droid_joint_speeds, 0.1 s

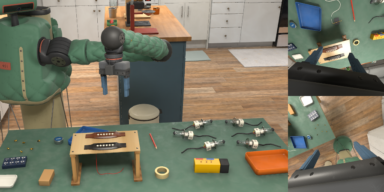R joints 119 24 -83 112 122 -96 92, 539 70 384, 0 0 -100, 0 -100 0, 110. L joints 148 86 -125 109 95 -103 5, 603 640 287, 16 4 -99, 29 95 9, 82. Torso joints 520. Camera 1779 875 834, -90 -10 -43, -11 99 0

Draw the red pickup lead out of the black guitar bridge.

[0.00, 0.00, 0.00, 0.00, 0.00, 0.00, 0.00, 0.00, -0.14, 0.34, 0.11, 0.47, -0.55, 0.53, -1.14, 0.35, 0.000]
